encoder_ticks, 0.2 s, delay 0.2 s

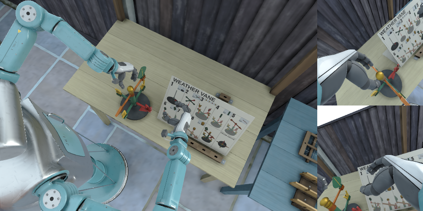R joints 98 64 -108 100 137 -13 19, 542 -190 318, 3 86 -51, 100 -3 2, 50, tips 15 15 124, 24 79 125, 7 79 125. L joints 117 23 -114 106 80 -62 100, 476 44 288, -16 -22 -96, -97 -15 19, 50, tips 15 -14 125, 24 -79 125, 6 -79 125. Torso joints 417. Base. Camera 300 -429 1266, 21 28 -94, 79 -61 -1
3159,2774,816,3190,3606,1895,2260,50,15,15,124,24,79,125,7,79,125,3384,2312,746,3251,2961,1348,3181,50,15,-14,125,24,-79,125,6,-79,125,417,0,0,2048

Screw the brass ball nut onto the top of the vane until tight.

2986,2713,944,3264,3643,2008,2217,50,15,14,124,24,79,125,7,79,125,3366,2519,749,3362,2829,1502,3227,50,15,-14,125,24,-79,126,6,-79,125,418,0,0,2048
